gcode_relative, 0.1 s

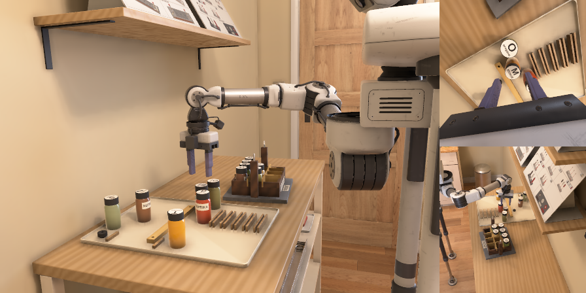R 683 -177 138, 0 1 -100, -97 24 0, 52. Base. Camera 249 817 422, 34 -92 -19, -94 -34 -4

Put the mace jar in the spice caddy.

G91 G1 X-0.2 Y-0.8 Z-7.2
